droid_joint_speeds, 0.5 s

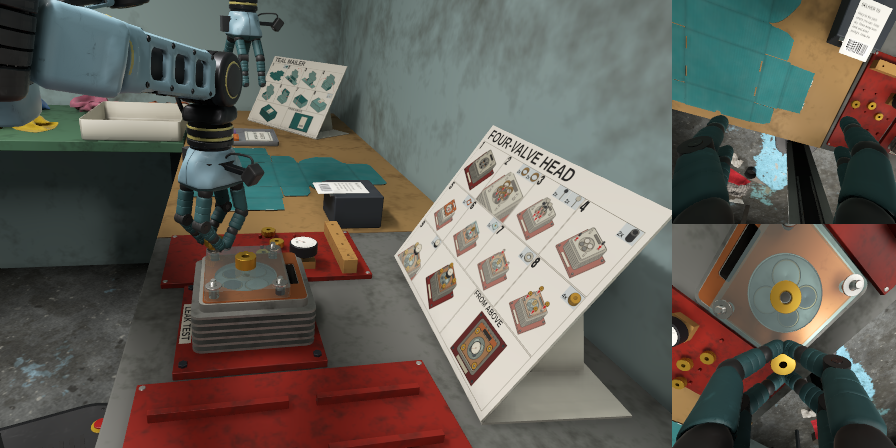R joints 17 91 -32 137 -100 80 22, 321 -309 919, 0 0 -100, -91 -43 0, 0, tips 19 -7 130, 19 5 130, -19 6 131, -19 -5 130. L joints 104 32 -90 84 -79 99 -37, 518 134 1090, 0 0 -100, 0 -100 0, 112, tips 19 66 131, 19 -66 131, -19 -66 131, -19 66 131. Torso joints 714. Base. Camera 155 -934 1213, 47 80 -38, 87 -48 7

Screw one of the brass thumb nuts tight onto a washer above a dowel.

[-0.01, 0.01, 0.00, 0.00, 0.00, -0.01, 2.22, 1.00, 0.000, 0.000, 0.000, 0.000, 0.000, 0.000, 0.000, 0.000, 0.000, 0.000, 0.000, 0.000, 0.00, 0.00, 0.00, 0.00, 0.00, 0.00, 0.00, 0.00, 0.000, 0.000, 0.000, 0.000, 0.000, 0.000, 0.000, 0.000, 0.000, 0.000, 0.000, 0.000, 0.000, 0.000, 0.000, 0.000]
